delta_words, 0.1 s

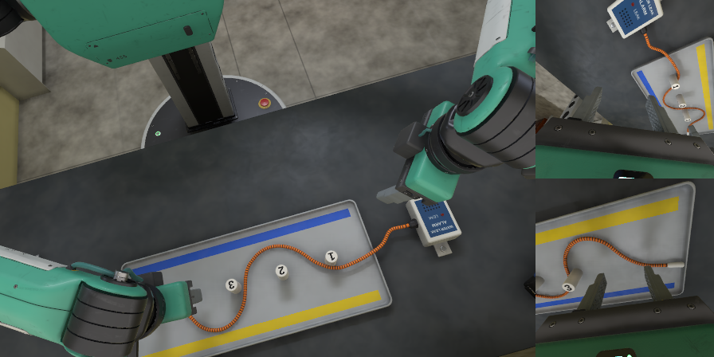R -219 614 55, 1 99 17, -98 4 -20, 59. L 128 505 218, -27 95 18, -44 5 -90, 69. Camera 661, -10 91 39, 99 11 0

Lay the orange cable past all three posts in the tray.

R left 4 up 42 away 6 tipaway 0 open 10 L right 0 tipaway 0
